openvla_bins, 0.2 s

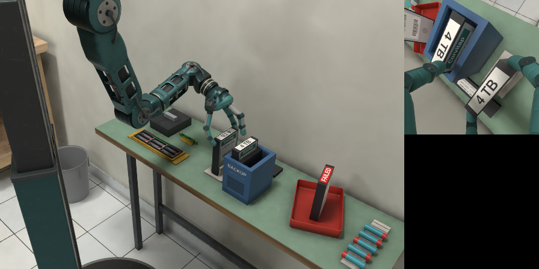R 97 -3 1370, 39 91 16, -63 14 76, 105, tips 0 -51 152, 57 33 152, -56 33 153. Base. Camera 927, 3 -83 -56

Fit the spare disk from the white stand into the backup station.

128 128 128 128 128 128 18 128 148 122 104 114 117 153 114 117 128 128 128
